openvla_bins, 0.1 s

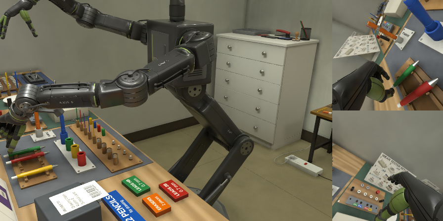R -580 -298 1205, 0 93 36, -90 16 -41, 96, tips 15 -12 123, 21 106 124, 4 106 125, -13 107 122, -28 104 102. L -506 117 987, -34 93 12, 56 31 -77, 14, tips 15 -26 125, 15 -68 126, 7 -43 74, -9 -40 66, -21 -39 59. Base. Camera 505, 0 -93 -36

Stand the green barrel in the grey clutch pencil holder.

128 128 128 128 128 128 255 128 128 128 128 128 128 128 128 128 128 128 128 128 128 128 128 128 128 128 128 128 38 128 128 128 128 128 128 128 128 128 128 128 128 128 128 128 128 128 128
